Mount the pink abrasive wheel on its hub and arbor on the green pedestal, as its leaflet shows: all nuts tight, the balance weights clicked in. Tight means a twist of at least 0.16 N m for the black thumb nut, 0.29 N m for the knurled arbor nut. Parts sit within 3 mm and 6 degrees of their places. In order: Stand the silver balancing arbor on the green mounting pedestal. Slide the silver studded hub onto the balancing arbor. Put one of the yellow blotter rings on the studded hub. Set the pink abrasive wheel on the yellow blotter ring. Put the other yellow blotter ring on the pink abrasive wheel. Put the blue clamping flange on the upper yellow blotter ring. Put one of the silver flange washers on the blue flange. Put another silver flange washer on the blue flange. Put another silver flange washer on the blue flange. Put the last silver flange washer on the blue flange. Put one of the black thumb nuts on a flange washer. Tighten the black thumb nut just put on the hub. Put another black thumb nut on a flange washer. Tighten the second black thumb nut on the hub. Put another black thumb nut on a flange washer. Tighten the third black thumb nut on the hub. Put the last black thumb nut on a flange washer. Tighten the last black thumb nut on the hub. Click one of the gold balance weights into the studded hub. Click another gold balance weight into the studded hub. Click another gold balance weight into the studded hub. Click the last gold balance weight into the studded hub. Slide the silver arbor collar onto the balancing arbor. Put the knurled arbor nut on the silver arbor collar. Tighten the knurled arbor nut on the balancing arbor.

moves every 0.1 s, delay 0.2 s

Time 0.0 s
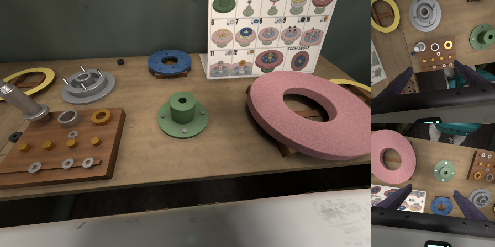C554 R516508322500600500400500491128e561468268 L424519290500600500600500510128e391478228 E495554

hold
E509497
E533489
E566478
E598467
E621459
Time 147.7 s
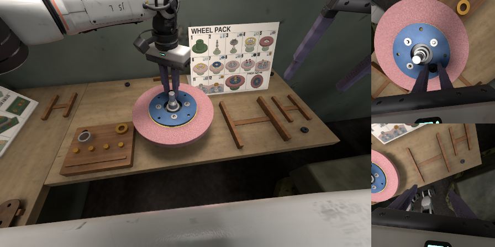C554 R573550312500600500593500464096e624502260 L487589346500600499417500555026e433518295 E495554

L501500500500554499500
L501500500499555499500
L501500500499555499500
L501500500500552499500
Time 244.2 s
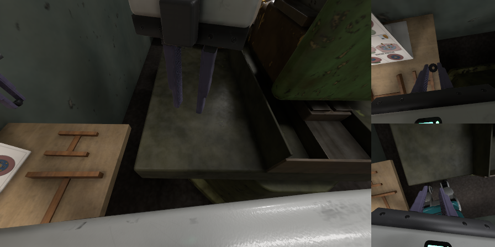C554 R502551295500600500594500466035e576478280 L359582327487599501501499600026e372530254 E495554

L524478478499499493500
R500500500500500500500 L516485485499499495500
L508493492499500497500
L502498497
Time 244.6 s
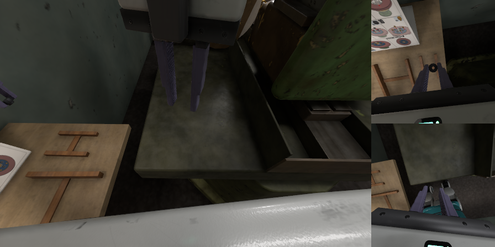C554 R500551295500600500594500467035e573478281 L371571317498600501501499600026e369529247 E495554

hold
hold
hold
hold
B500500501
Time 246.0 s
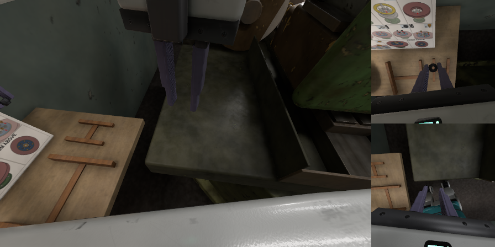C554 R500551295500600500594500467035e574477279 L372570316499600500501500600026e369529248 E495554

B496500559
B496500563
B496499567
B496499570
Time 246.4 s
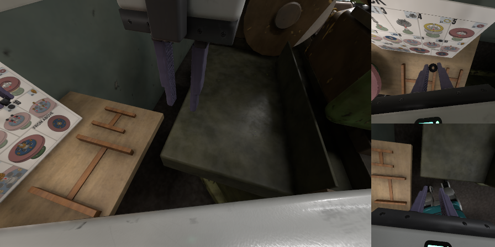C554 R500551295500600500594500467035e575477279 L372570316499600500501500600026e369529249 E495554

R500500500 B495500573
B495500576
R499500499 L499500499 B495500579
B495500580
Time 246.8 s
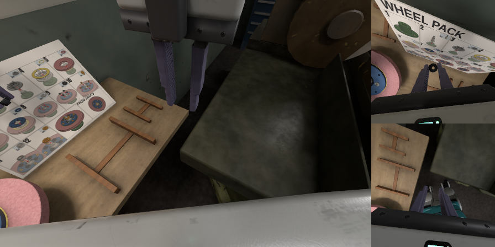C554 R499551295500600500594500467035e575477279 L372570316499600500501500600026e369529249 E495554

B495499581
B495499582
B495500582
B495500582
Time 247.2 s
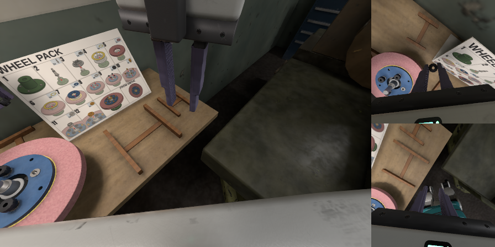C554 R499551295500600500594500467035e575477279 L372570315499600501501499600026e369529250 E495554

B495499581
B495499579
B495500577
B495500575
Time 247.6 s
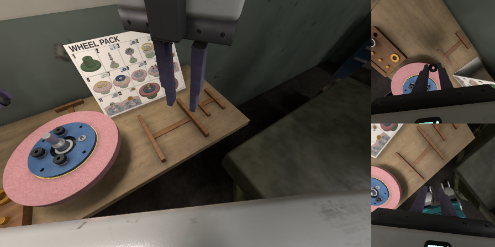C554 R499551295500600500594500467035e575477279 L372570315499600501501499600026e369529249 E495554

B496500572
B496500568
B496500565
B496500561
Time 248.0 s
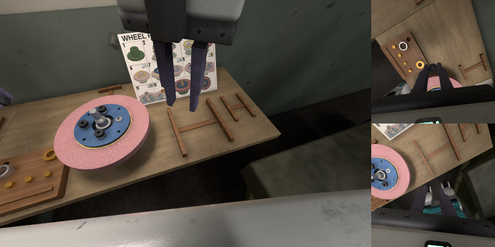C554 R499551295500600500594500467035e575477279 L372570315499600501501499600026e369529249 E495554

B496500556
B497500550
R501500500 L501499501 B497499545
B497499540
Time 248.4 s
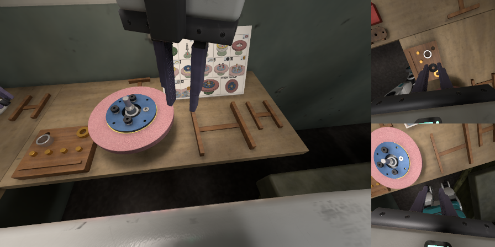C554 R499551295500600500594500467035e574477279 L372570315499600501501499600026e369529248 E495554

B498500534
L500500500 B499500528
B499500522
B499500516
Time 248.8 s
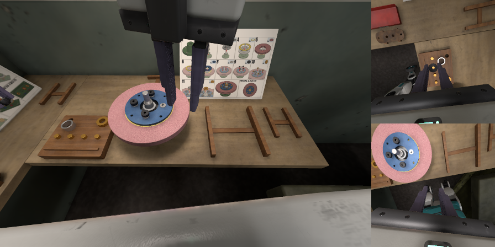C554 R500551295500600500594500467035e574477280 L372570316499600501501499600026e369529247 E495554

R501500500 L502499501 B499500509
R501500500 L501500501
hold
hold
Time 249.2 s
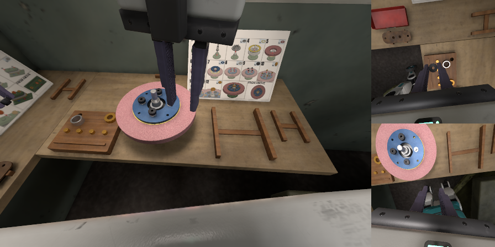C554 R500551295500600500594500467035e573477281 L373570316499600501501499600026e369529246 E495554

hold
R513500499 L513499502499491501500
R528500498 L528498504498481502500
R542500498 L541496506498473504500
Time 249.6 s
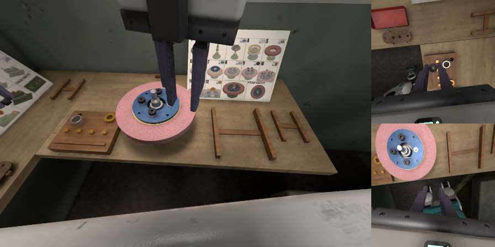C554 R500551295500600500594500467035e573477281 L373570316499600500499500600026e369529246 E495554

R550500498 L549496507497467504500e512483521
R553500497 L552496508497464504500e517471524
R553500496 L552495508497463504500e521469525
R553500497 L553496507497463503500e524471525
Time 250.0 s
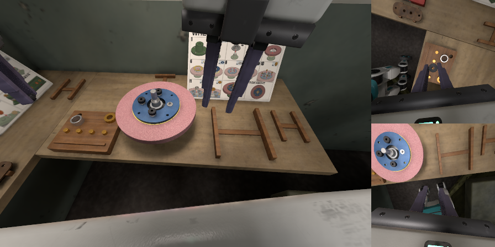C554 R520551294499600500594501467035e590480277 L392569319494600494456503590026e372525253 E495554

R550500497 L553496507497462503500e527476526
R541500497 L553496507497462503500e529483528
R529499499 L554497508496463502500
R515499499 L555497508496464501500
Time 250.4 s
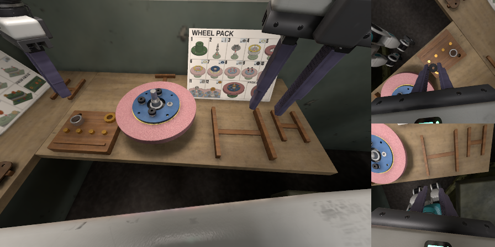C554 R542551293499600500594501467035e611489268 L416567322494599485414502551026e383512265 E495554

L555496508496463500500
R500500500 L555496508496463499500
L555496508496463499500
L556496509496463499500e526494513
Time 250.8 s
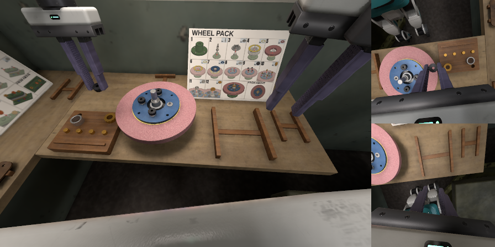C554 R548551292500600500594500467035e617494264 L441565326503597477400502496026e397508277 E495554

L557497509496463498500e524495511
L556499509496462497500e520497509
L554502510495461496500e516500507
R500500500 L548508510496460496500e507504505
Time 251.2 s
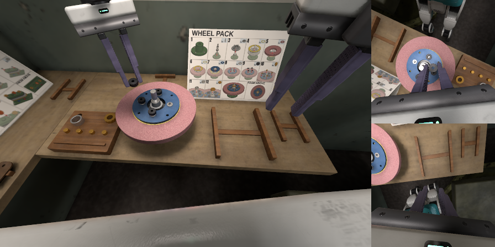C554 R548551292500600500594500467035e617493265 L466564330518595477418502442026e410507284 E495554

L540517509496460496500
L524530507497463496500
L510541505499468496500
L502539503500478496500
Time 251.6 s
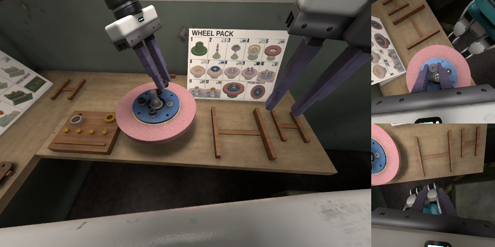C554 R548551292500600500594500467035e617493265 L486569334535593487466499406026e414508287 E495554

L499529501500489498500
L499515500500496500500
L500505500500499500500
L499500500
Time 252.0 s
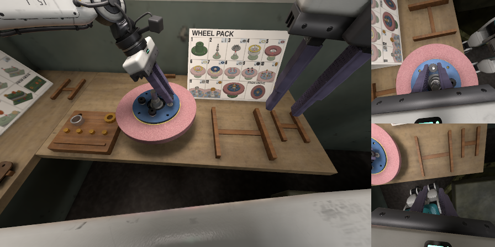C554 R548551292500600500594500467035e617493265 L488584335541591497493499400026e407512285 E495554

hold
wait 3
R501499500
hold
R500500500
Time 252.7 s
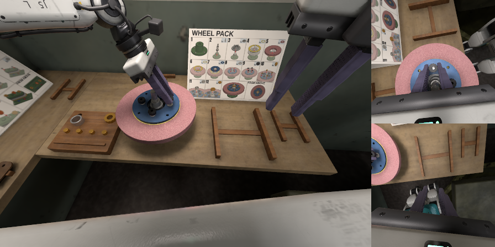C554 R548551292500600500594500467035e617493265 L487584335541591497494499400026e407512285 E495554

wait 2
L499503500
L499506500
L499507500
L500507500
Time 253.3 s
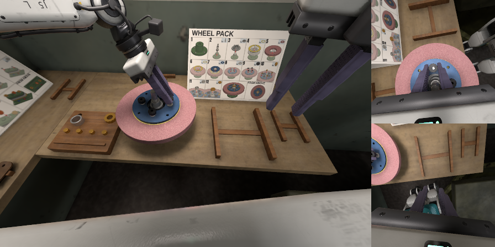C554 R548551292500600500594500467035e617494265 L487585335541591497494499400026e407513285 E495554

L500504500
hold
hold
L500502500500500501510
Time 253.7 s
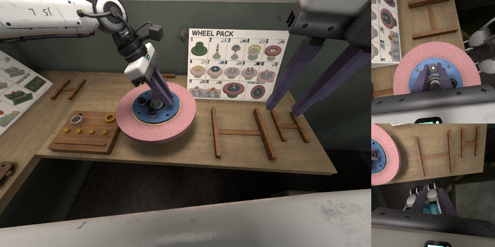C554 R548551292500600500594500467035e617494265 L487587335541591497494499400026e407514286 E495554

L500502500500500501509
hold
hold
hold
hold
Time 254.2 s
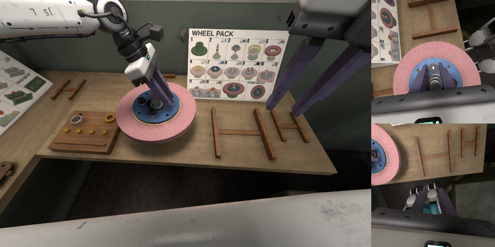C554 R548551292500600500594500467035e617494265 L487588335541591497494499400036e407514286 E495554

L500500500500500502500
L500500500500500505500
L499500500501500507500
L499501500501500509500
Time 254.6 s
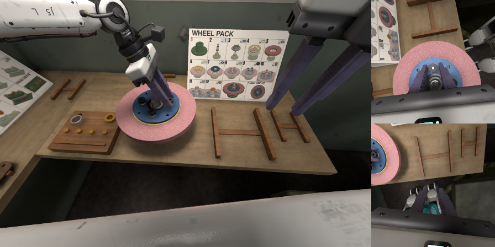C554 R548551292500600500594500467035e617494265 L487588335538592497494499400035e408513286 E495554

L499501500501500510500
L500501500501500510500
L499501500501500510500
L499500500501500510500
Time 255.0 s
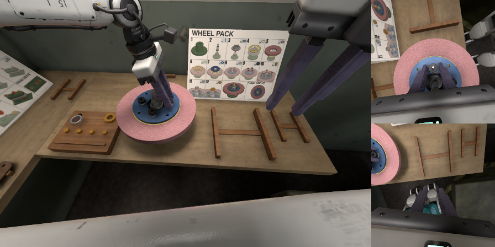C554 R548551292500600500594500467035e617493265 L487588335525597498494500400035e414509287 E495554

L499501500501500510500
L499501500501500510500
L499500500500500509500
L500500500500500508500
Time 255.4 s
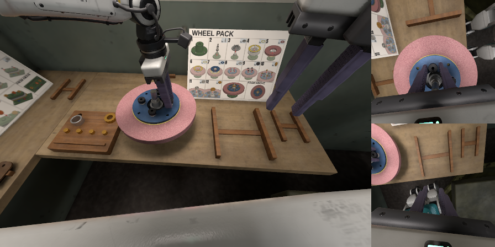C554 R548551292500600500594500467035e617493265 L486589335510599499494500400035e422505288 E495554

L500500500501499506500
L500500500501496503500
L500500500500496500500
hold
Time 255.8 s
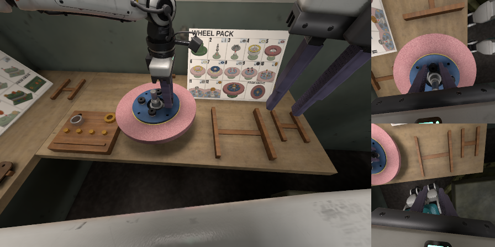C554 R548551292500600500594500467035e617493265 L486588335500600500495500400035e430503289 E495554

hold
L500500500500500500465
hold
hold
hold
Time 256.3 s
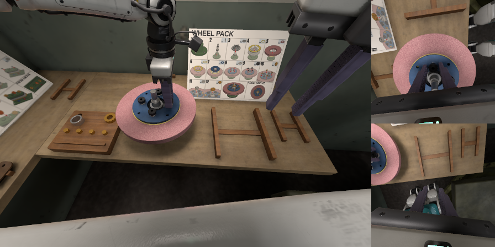C554 R548551292500600500594500467035e617494265 L486588335500600500498500400035e430503289 E495554

hold
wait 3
L500500500500523500500
L501500500500546500500
L501500499500553500500
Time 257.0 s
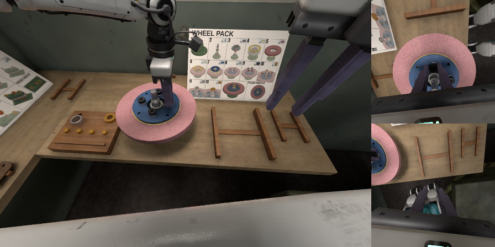C554 R548551292500600500594500467035e617494265 L486588335500600500498500400026e430503289 E495554

L500500499500553500500
L500500499499553500500
L500500499499553500500e498507502
L500500499499554500500
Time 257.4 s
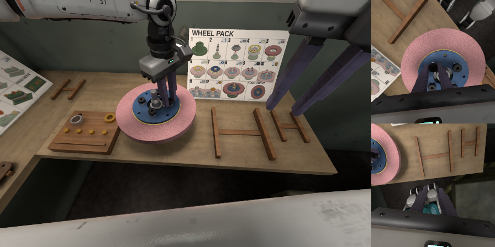C554 R548551292500600500594500467035e617493264 L486589335500600500430500429026e428507290 E495554

L500500499499554500500
L500499498499553500500
L500499498499553500500
L499499499499553500500
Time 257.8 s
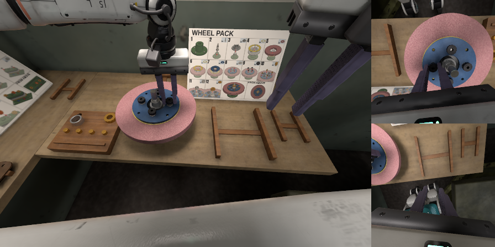C554 R548550292500600500594500467035e617493264 L486588336500600500400500504026e426511291 E495554

L499499499499553500500
L499499499499554500500
L499499499499554501500e500504501
L499499499499553501500
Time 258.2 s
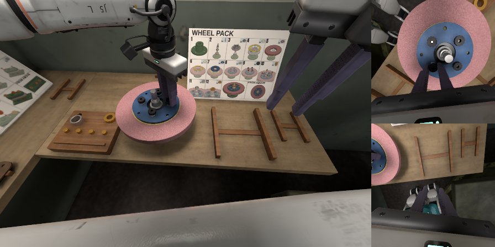C554 R548550292500600500594500467035e617493264 L486588335500600500435500576026e425515292 E495554

L499499499499553500500
L499499500499553500500
L499499500500553500500
L499499500500553500500
